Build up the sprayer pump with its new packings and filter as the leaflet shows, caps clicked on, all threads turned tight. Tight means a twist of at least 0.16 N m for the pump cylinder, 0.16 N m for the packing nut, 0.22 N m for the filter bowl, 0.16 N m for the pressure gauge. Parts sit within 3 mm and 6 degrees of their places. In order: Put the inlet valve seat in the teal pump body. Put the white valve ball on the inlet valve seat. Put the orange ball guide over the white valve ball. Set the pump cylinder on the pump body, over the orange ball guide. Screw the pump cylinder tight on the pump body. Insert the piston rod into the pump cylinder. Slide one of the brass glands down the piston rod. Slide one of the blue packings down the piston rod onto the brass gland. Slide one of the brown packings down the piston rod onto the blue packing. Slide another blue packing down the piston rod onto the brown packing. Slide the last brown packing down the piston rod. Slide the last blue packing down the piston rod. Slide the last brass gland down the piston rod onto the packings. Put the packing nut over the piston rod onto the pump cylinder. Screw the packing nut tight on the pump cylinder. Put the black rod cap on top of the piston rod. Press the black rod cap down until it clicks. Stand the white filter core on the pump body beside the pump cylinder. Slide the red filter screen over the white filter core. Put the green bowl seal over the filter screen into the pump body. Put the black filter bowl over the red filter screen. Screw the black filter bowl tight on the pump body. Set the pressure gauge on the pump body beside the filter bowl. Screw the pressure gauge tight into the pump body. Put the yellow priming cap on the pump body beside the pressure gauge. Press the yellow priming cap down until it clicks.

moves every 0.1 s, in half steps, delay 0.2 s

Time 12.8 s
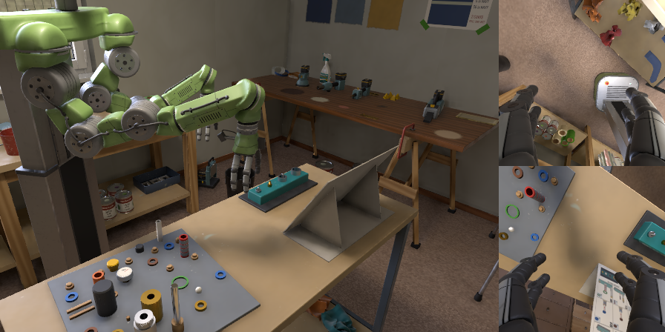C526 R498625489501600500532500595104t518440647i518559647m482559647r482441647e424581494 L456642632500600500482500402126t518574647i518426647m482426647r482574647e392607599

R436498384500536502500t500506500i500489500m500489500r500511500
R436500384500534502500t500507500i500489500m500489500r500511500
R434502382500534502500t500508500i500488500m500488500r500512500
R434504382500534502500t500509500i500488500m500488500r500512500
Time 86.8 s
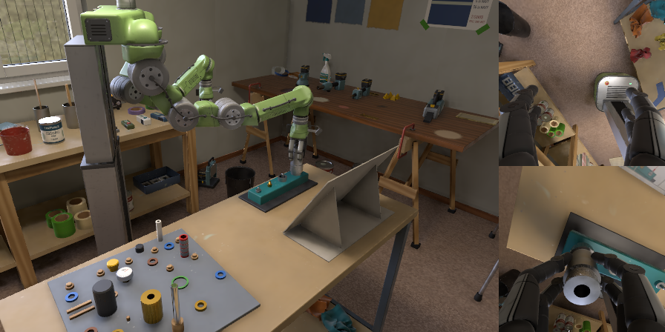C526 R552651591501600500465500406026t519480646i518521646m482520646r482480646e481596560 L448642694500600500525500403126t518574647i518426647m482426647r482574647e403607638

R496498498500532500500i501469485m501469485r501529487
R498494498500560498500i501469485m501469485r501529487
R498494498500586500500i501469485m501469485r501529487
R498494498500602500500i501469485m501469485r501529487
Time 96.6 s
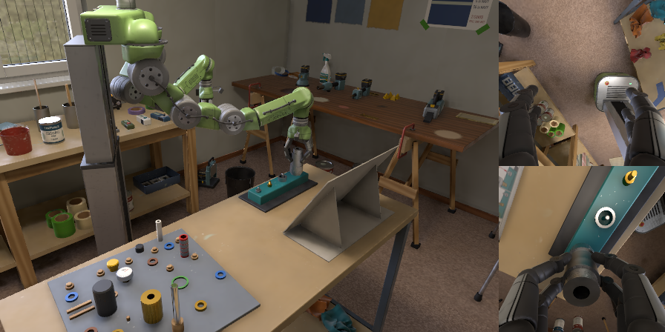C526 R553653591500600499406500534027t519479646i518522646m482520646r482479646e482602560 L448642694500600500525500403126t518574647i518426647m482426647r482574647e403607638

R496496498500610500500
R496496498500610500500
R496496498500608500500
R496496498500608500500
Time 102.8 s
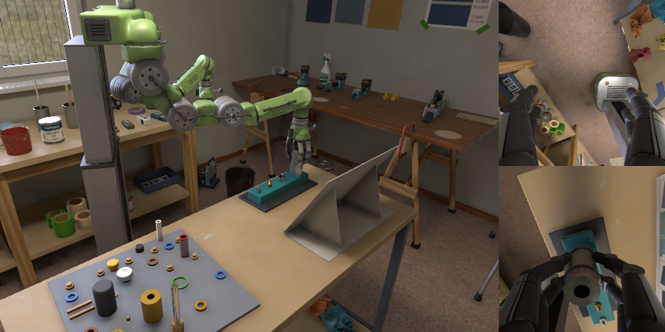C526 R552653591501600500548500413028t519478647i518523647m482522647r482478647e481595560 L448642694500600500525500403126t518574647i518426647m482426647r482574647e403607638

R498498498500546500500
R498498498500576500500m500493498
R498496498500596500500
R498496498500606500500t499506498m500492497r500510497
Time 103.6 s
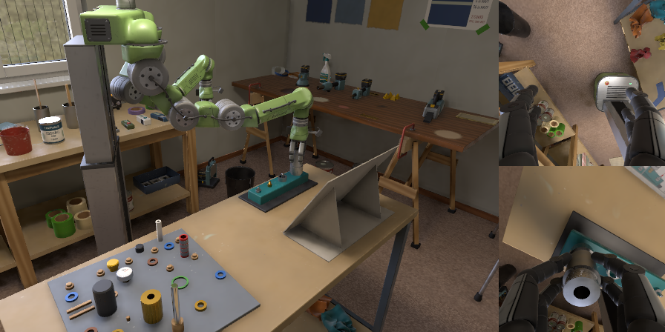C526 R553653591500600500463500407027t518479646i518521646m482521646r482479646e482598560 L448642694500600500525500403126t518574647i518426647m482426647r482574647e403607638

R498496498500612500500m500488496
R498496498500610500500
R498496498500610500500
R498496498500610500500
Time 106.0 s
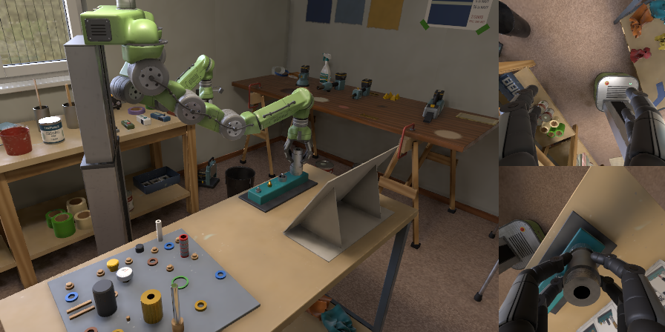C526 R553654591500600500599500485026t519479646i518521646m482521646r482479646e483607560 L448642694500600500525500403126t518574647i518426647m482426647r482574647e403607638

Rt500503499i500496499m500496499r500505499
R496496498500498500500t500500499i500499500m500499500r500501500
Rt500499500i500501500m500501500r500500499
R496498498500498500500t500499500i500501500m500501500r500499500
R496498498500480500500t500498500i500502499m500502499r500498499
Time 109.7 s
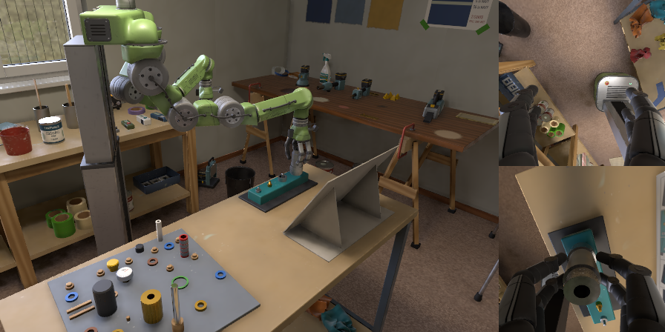C526 R552653591500600500548500412043t518470647i518529646m482530647r482471646e481595560 L448642694500600500525500403126t518574647i518426647m482426647r482574647e403607638

hold
Rt500506500i500495501m500494500r500505501
Rt500512500i500490501m500488500r500511501
Rt500506500i500495500m500495500r500505500
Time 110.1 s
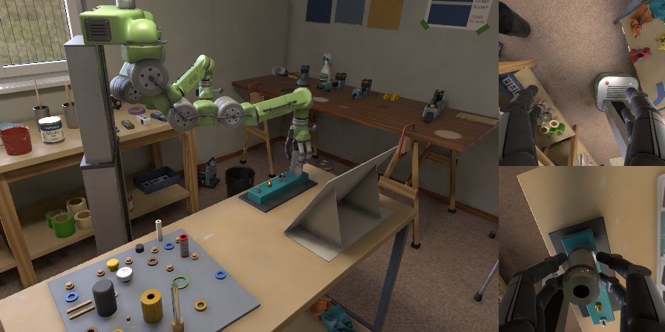C526 R553653591500600501548500412043t518470647i518529646m482530647r482471646e481595560 L448642694500600500525500403126t518574647i518426647m482426647r482574647e403607638

Rt500505498i500493498m500493498r500507498
Rt500507497i500491496m500490496r500509496
Rt500508497i500490496m500488496r500510496
R498498498500516500500
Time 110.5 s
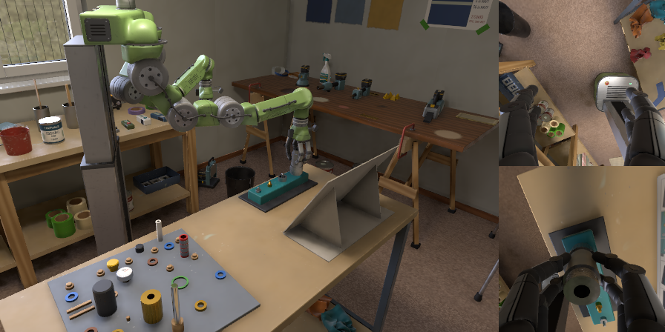C526 R552653591500600501548500412030t518477647i518523647m482523647r482478647e481595560 L448642694500600500525500403126t518574647i518426647m482426647r482574647e403607638

R498496498500546500500m500490497
R498496498500576500500i500492498m500491497r500508498
R498496498500596500500
R498496498500606500500
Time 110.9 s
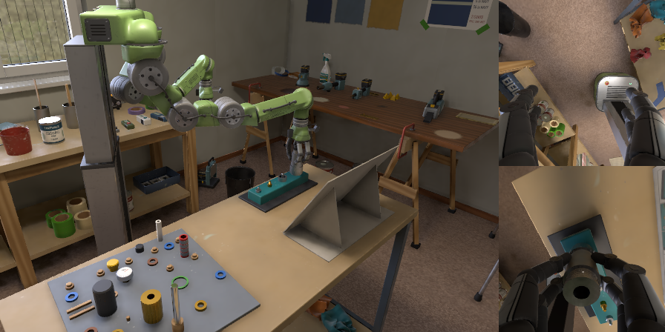C526 R552654591500600500541500409027t518478646i518521646m482521646r482479646e482595560 L448642694500600500525500403126t518574647i518426647m482426647r482574647e403607638

R498496498498610500500t500508497i500490497m500489496r500511496
R498496498498612500500t500510497i500488496m500487496r500512496
R498496498500610498500i500487496r500513496
R498496498500610498500r500513496
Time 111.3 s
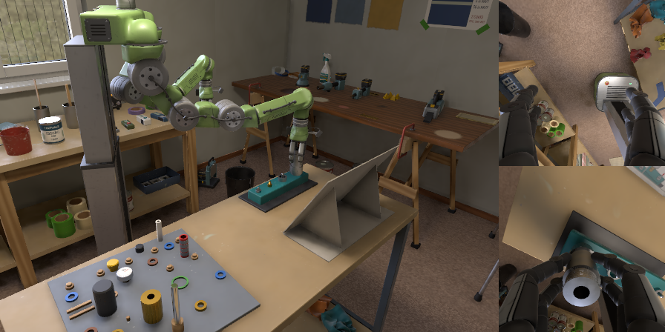C526 R552654591500600500463500407027t519478646i518521646m482521646r482479646e482598560 L448642694500600500525500403126t518574647i518426647m482426647r482574647e403607638

R498496498500610500500m500486495
R498496498500610500500
R498496498500610500500
R498496498500610500500
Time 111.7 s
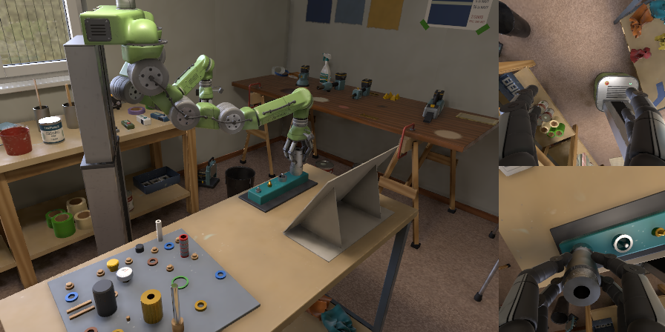C526 R553654591500600500408500462026t519479646i518521646m482521646r482479646e482601560 L448642694500600500525500403126t518574647i518426647m482426647r482574647e403607638

R496496498500612500500
R496496498500610500500
R498496498500610500500
R496496498500610500500
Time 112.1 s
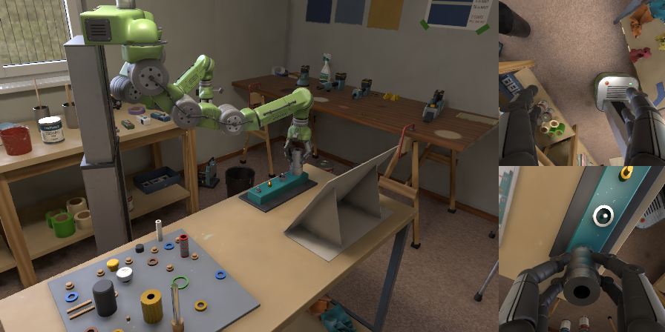C526 R553654591500600499405500531026t519479646i518521646m482521646r482479646e482603560 L448642694500600500525500403126t518574647i518426647m482426647r482574647e403607638

R496496498500610500500
R496496498500610500500
R496496498500612500500
R496496498500612500500
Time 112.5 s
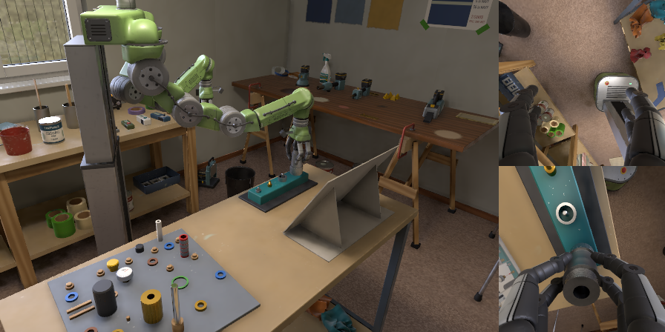C526 R553654591500600499464500593026t519479646i518521646m482521646r482479646e483604560 L448642694500600500525500403126t518574647i518426647m482426647r482574647e403607638

R496496498500610500500
R496496498500610498500
R496496498500610498500
R496496498502610500500
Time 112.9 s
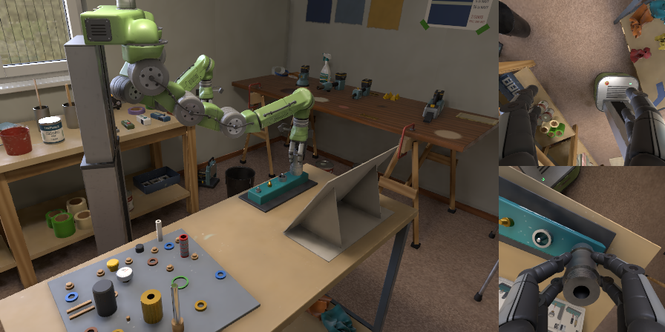C526 R553654591499600500543501590026t519479646i518521646m482521646r482479646e483605560 L448642694500600500525500403126t518574647i518426647m482426647r482574647e403607638

R496496498502610500500
R496496498500604500500
R496496498500590500500
R498496498500564500500
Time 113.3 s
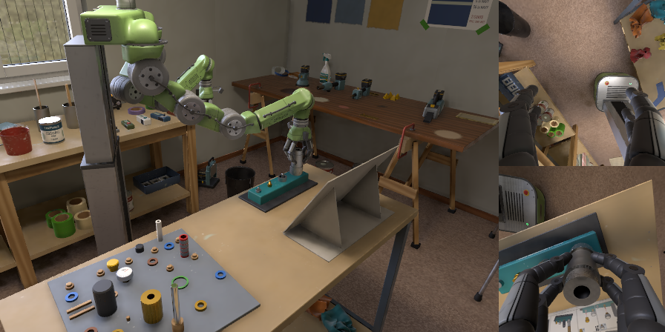C526 R553654591500600500595500533026t519479646i518521646m482521646r482480646e483606560 L448642694500600500525500403126t518574647i518426647m482426647r482574647e403607638

R498496498500530500500
Rt499505498i501493498m501492498r501507498
Ri501493498m501492498r501507498
R496496498500500498500i501493498m501491498r501508498
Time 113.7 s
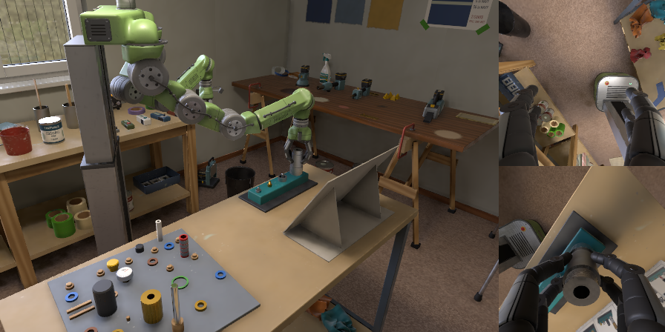C526 R553654591499600500599501486026t519479646i518521646m482521646r482480646e483606560 L448642694500600500525500403126t518574647i518426647m482426647r482574647e403607638

Ri501493497m501491497r501508497
R496496498500500500500
R498496498t500503499i501496499m501495499r501504499
Rt500499500i500499500m500499500r500500501
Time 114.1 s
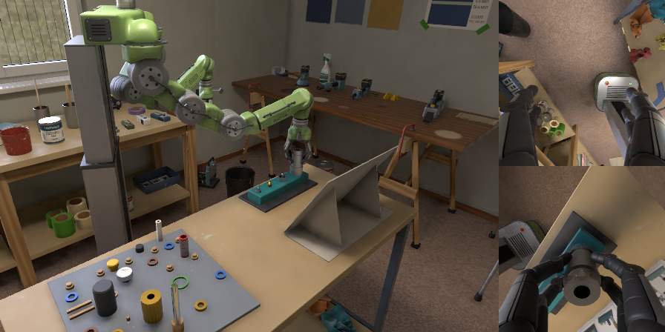C526 R552654591500600500599500486027t519479646i518521646m482521646r482479646e483607560 L448642694500600500525500403126t518574647i518426647m482426647r482574647e403607638

R498496498500498500500t500499500i500501500m500501500r500499500
Rt500498500i500502500m500502500r500498500
R496498500500480500500t500498500i500502500m500502500
R496498500500452500500t500497500i500503500m500503500r500497500
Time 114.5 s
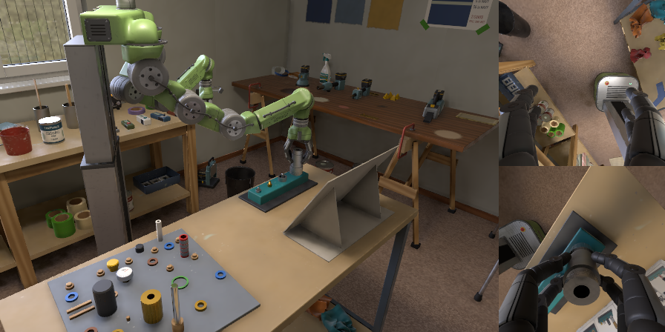C526 R553654591500600500599500486029t519477646i518522646m482522647r482478647e483606560 L448642694500600500525500403126t518574647i518426647m482426647r482574647e403607638

R498498498500424500500t500495500i500505500m500506500r500494500
R498498498500404500500m500506500
R498498498500394500500i500504500m500504500
R496500498500392500500
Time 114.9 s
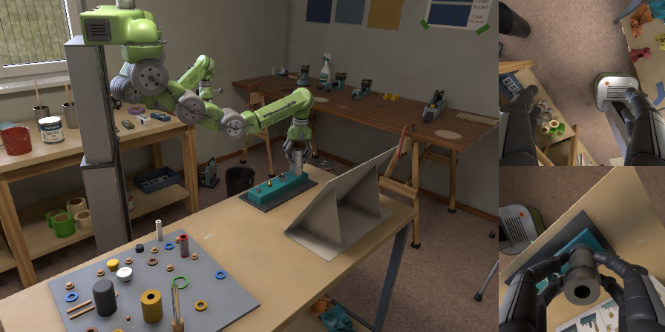C526 R552654591500600500598500518036t519474646i518526646m482526647r482475647e483606560 L448642694500600500525500403126t518574647i518426647m482426647r482574647e403607638

R498498498502390500500
R498500498500390500500
R498498498500390500500
R498498498500390500500
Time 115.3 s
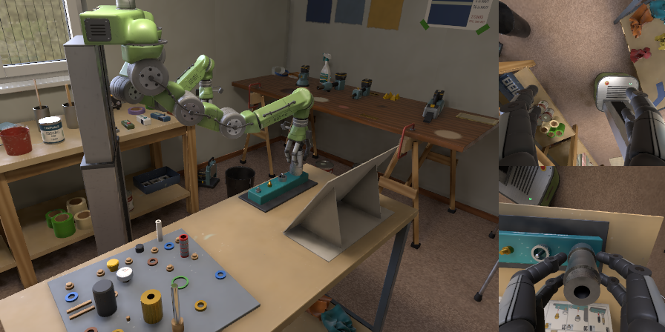C526 R552654591500600500566500575043t519471646i518529646m482530647r482471647e483605560 L448642694500600500525500403126t518574647i518426647m482426647r482574647e403607638

R498498498500390500500
R496498498500390500500
R498498498500390500500
R498498498500390500500
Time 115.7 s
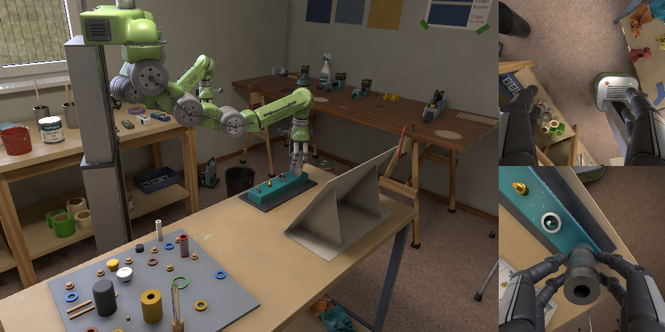C526 R553654591500600500492500600043t519471646i518530646m482530647r482471647e483604560 L448642694500600500525500403126t518574647i518426647m482426647r482574647e403607638

R498498498500390500500
R496498500500390500500
R498498498500390500500
R498498498500390500500
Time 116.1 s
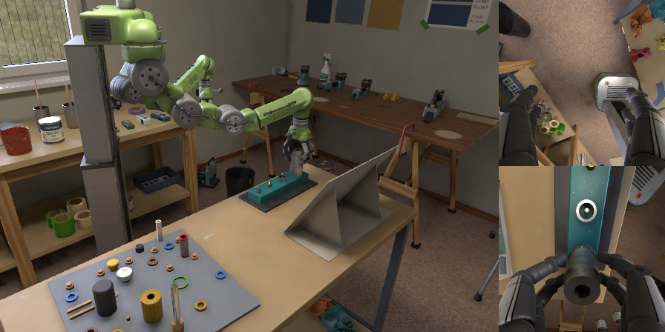C526 R553654591500600500417500555043t519471646i518530646m482530647r482471647e483602560 L448642694500600500525500403126t518574647i518426647m482426647r482574647e403607638

R498498498500390500500
R496498498500390500500
R498498498502390500500
R498498498502390500500
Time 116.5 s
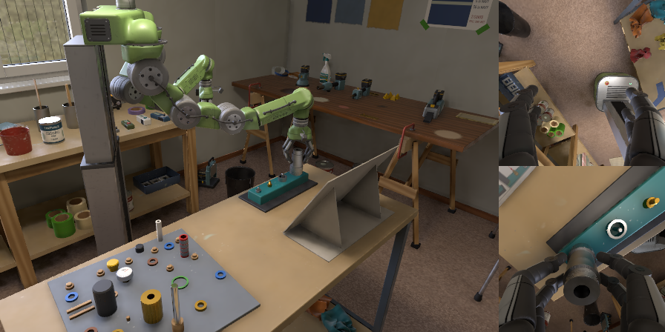C526 R553654591500600499402500479043t519471646i518530646m482530647r482471647e482601560 L448642694500600500525500403126t518574647i518426647m482426647r482574647e403607638

R498498498500390498500
R496498498500390498500
R498498498500392500500
R498500498500390500500
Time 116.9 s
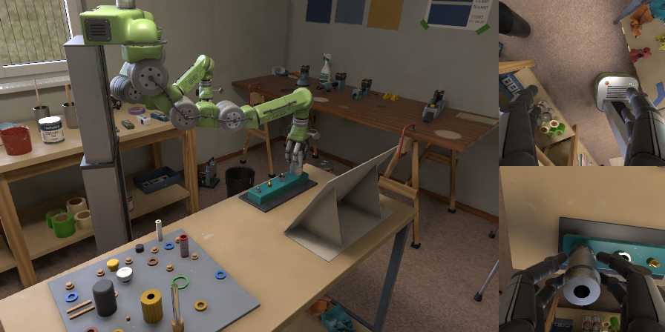C526 R553654591500600500439500421043t519471646i518530646m482530647r482471647e482599560 L448642694500600500525500403126t518574647i518426647m482426647r482574647e403607638

R498498498500398500500
R498498498500410500500
R498498498500436500500
R498500498500470500500
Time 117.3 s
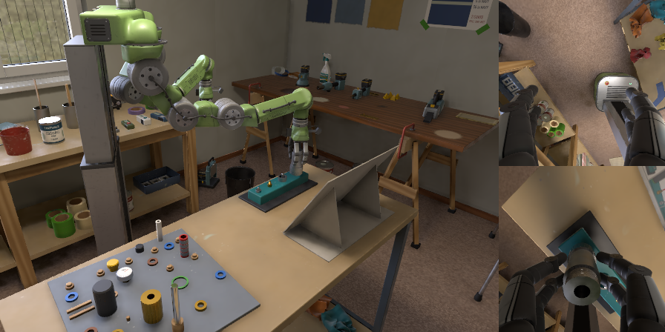C526 R552654591500600500522500402043t519471646i518530646m482530647r482471647e482596560 L448642694500600500525500403126t518574647i518426647m482426647r482574647e403607638

hold
R498498498502500500500
hold
hold
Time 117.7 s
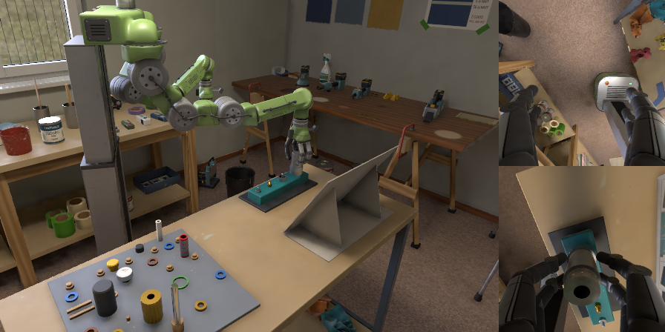C526 R553654591500600500549500413043t519471646i518530646m482530647r482471647e482595560 L448642694500600500525500403126t518574647i518426647m482426647r482574647e403607638

Rt500505500i500495500m500494500r500506500
Rt500510500i500489500m500489500r500511500
Rt500511500i500489500m500489500r500511500
Rt500503499i500495499m500494498r500505498
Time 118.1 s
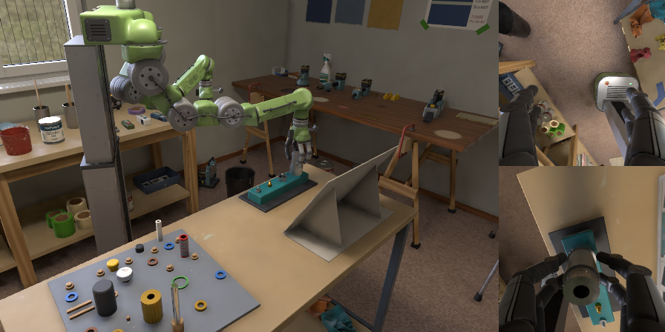C526 R553654591500600501549500413041t519472646i518529646m482529647r482471647e482595560 L448642694500600500525500403126t518574647i518426647m482426647r482574647e403607638

R498498498t500506497i500491497m500489496r500510496
Rt500511495i500484494m500482493r500516493
R498496498500516500500i500484494r500517494
R498496498500546500500
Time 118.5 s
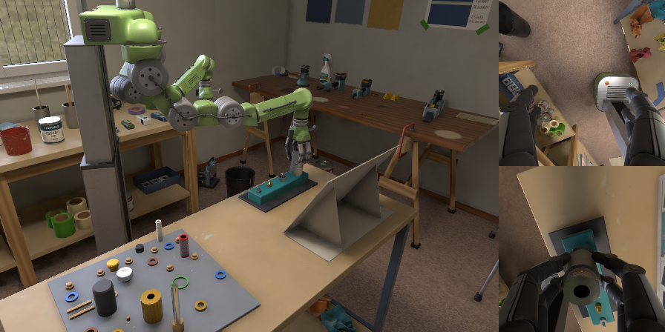C526 R552654591500600500549500413029t519477646i518522646m482522646r482478646e482595560 L448642694500600500525500403126t518574647i518426647m482426647r482574647e403607638

R498496500500576500500t499511496m500483494r500517494
R498496500500596500500t499512496i500484494
R498496498500606498500i500483494m500481493r500518494
R498496498500610500500
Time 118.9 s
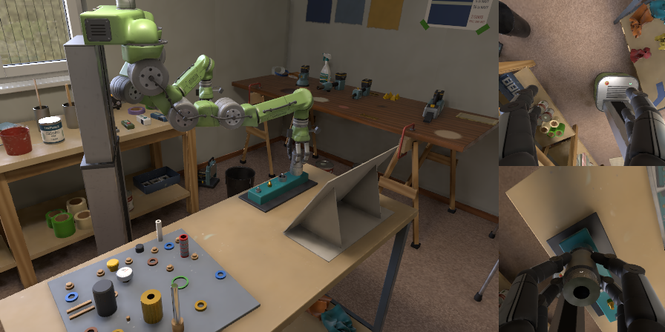C526 R552654591500600500521500402027t519478645i518521646m482521646r482479646e482596560 L448642694500600500525500403126t518574647i518426647m482426647r482574647e403607638

R498496498500612500500
R498496498500610500500
R498496498498610500500
R498496498500610500500
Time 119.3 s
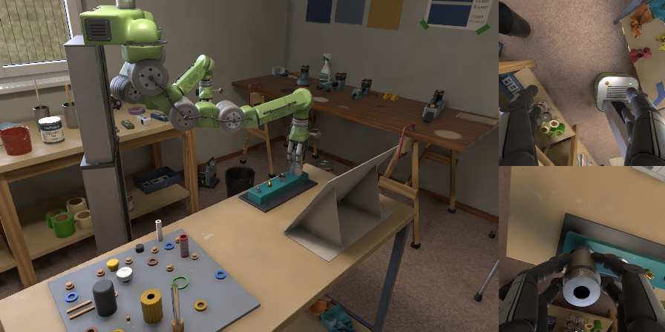C526 R552654591500600500445500416026t519478646i518521646m482521646r482479646e482599560 L448642694500600500525500403126t518574647i518426647m482426647r482574647e403607638

R498496498500610500500
R498496498500610500500
R498496498500610500500
R498496498500610500500
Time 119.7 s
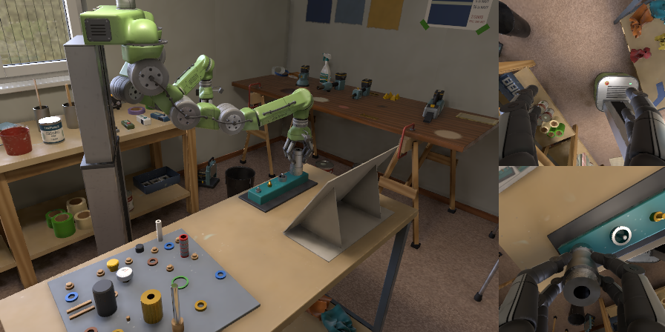C526 R553654591500600500402500481026t519479646i518521646m482521646r482480646e482601560 L448642694500600500525500403126t518574647i518426647m482426647r482574647e403607638

R498496498500612500500
R498496498500612500500
R498496498500610500500
R496496498500610500500
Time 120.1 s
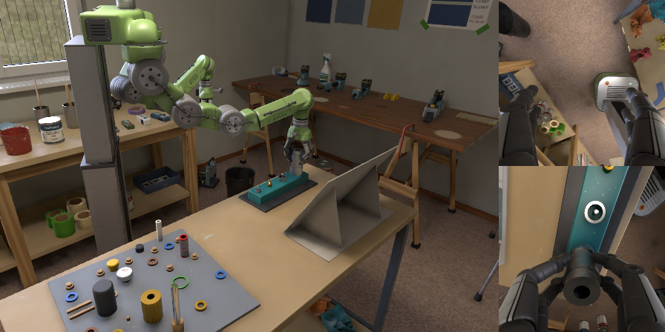C526 R553654591500600500418500557026t519479646i518521646m482521646r482480646e483603560 L448642694500600500525500403126t518574647i518426647m482426647r482574647e403607638

R496496498500610500500
R498496498500610500500
R496496498500610500500
R496496498500610500500
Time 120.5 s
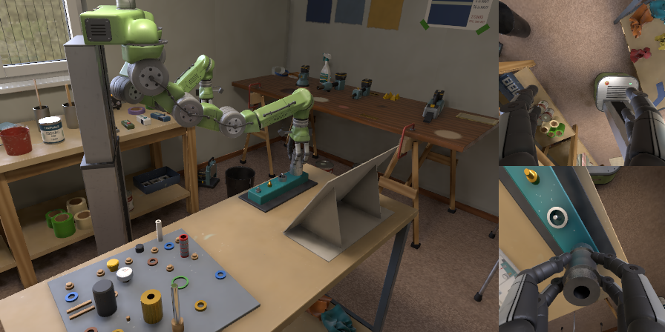C526 R553654591500600500484500599026t519479646i518521646m482521646r482480646e483604560 L448642694500600500525500403126t518574647i518426647m482426647r482574647e403607638

R498496498500610500500
R498496498500612500500
R496496498500612500500
R496496498502612500500
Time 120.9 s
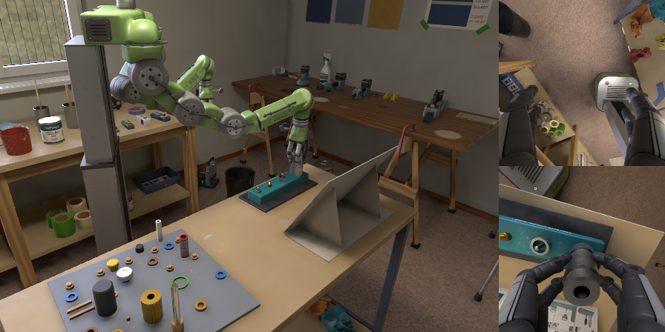C526 R553654591500600500551501586026t519479646i518521646m482521646r482480646e483605560 L448642694500600500525500403126t518574647i518426647m482426647r482574647e403607638

R498496498502604498500
R496496498500592500500
R496496504500568500500i500482493m500486495r500514494
R496496506500536500500m500492497r500509496
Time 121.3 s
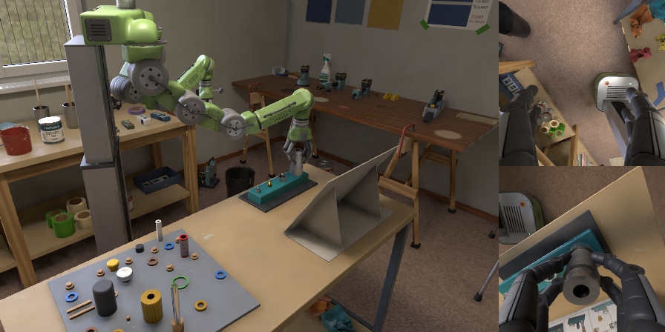C526 R553654590500600500599500517029t518477646i518521646m482518645r482482646e483606560 L448642694500600500524500403126t518574647i518426647m482426647r482574647e403607638

Rt501517495m500496499r500506497
R497496510
Ri500479492m500497499r500503498
Rt500509498i500489497m500498500r500502499
